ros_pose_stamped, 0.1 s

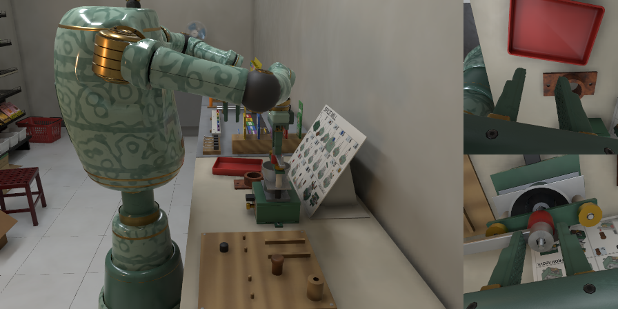R 429 -5 1037, 0 0 -100, 0 100 0, 36. L 308 333 1040, 0 0 -100, 97 -26 0, 34. Base. Camera 242 -1132 1431, 4 94 -34, 100 -4 0
right_pose: {position: {x: 0.4288, y: -0.0050, z: 1.0370}, orientation: {x: 0.000, y: 1.000, z: -0.001, w: 0.002}}
right_gripper: {position: 0.0356}
left_pose: {position: {x: 0.3076, y: 0.3327, z: 1.0404}, orientation: {x: -0.792, y: -0.610, z: 0.000, w: 0.000}}
left_gripper: {position: 0.0335}
base: {forward: 0.0000, left: 0.0000, turn_left: 0.000}

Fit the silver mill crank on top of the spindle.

right_pose: {position: {x: 0.4291, y: -0.0053, z: 1.0456}, orientation: {x: -0.002, y: 1.000, z: -0.001, w: 0.002}}
left_pose: {position: {x: 0.3077, y: 0.3326, z: 1.0404}, orientation: {x: -0.792, y: -0.610, z: -0.001, w: 0.000}}
